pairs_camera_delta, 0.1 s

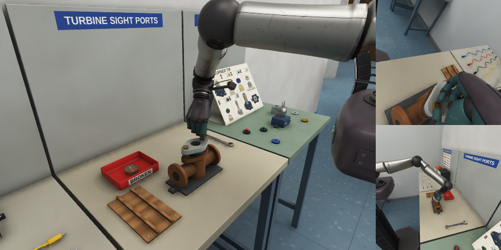R 53 46 811, 2 92 40, -20 40 -90, 5, tips 18 32 106, 18 60 108, 7 44 63, -10 41 57, -22 41 51. Base. Camera 505, -1 -92 -40

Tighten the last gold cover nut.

position x=+0 y=+0 z=+1 rotation rx=+0.5 ry=+33.2 rz=+15.1 grip=-5 thumb thumb_x=+1 thumb_y=+9 thumb_z=-5 index index_x=+2 index_y=-12 index_z=-6 middle middle_x=+0 middle_y=+0 middle_z=-1 ring ring_x=+0 ring_y=+1 ring_z=-1 little little_x=+1 little_y=-1 little_z=+0 | base forward=+0 left=+0 turn_left=+0.0
